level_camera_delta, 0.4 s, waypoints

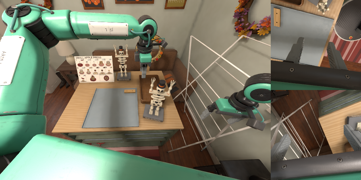R 380 402 188, 0 100 0, -98 0 19, 110. L 41 299 409, 0 100 1, 9 1 -100, 48. Base. Head 11 47. Camera 747, 0 73 68, 100 0 0

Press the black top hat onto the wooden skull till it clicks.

R499500500500500500500 L433514506499500500500 B500500500 E500500
